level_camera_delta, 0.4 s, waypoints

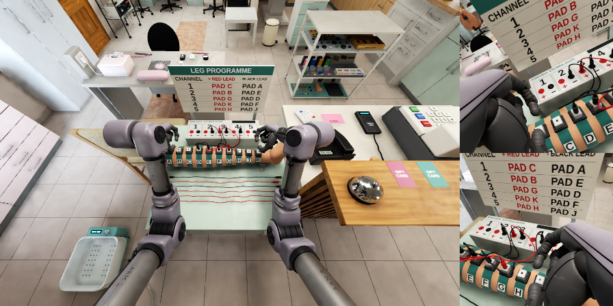R 108 507 329, -58 80 -16, -5 16 99, 9, tips 15 29 108, 22 63 109, 5 44 74, -11 40 66, -27 38 59. L -216 507 332, 20 98 -5, 5 -6 -100, 8, tips 16 -30 108, 22 -63 109, 5 -43 75, -11 -40 66, -27 -37 60. Base. Head 0 60. Camera 1579, 0 87 50, 100 0 0

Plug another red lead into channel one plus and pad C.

R500501499500500500501t500500500i500500500m500500500r500500500l500500500 L500501499500500500501t500500500i500499500m500500500r500500501l499500500 B389519500 E501500
